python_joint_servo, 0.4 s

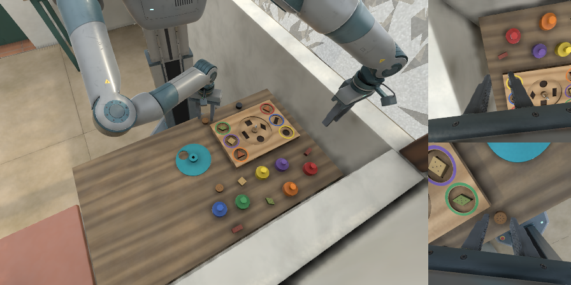R joints 63 7 -110 118 -125 84 -29, 319 47 47, 0 0 -100, -55 -84 0, 47. L joints 103 -15 124 94 78 59 114, 611 427 213, 0 0 -100, 10 -99 0, 38. Torso joints 892. Base. Camera 855 -150 804, -45 21 -87, 37 93 3
right.servo_j([1.094, 0.122, -1.919, 2.062, -2.186, 1.471, -0.508])
right.gripper.move(0.047)
left.servo_j([1.792, -0.256, 2.163, 1.636, 1.363, 1.029, 1.988])
left.gripper.move(0.038)
torso.move(0.892)
base.move(0.000, 0.000, 0.000)

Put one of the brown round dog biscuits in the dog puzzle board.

right.servo_j([1.084, 0.121, -1.927, 2.053, -2.194, 1.466, -0.511])
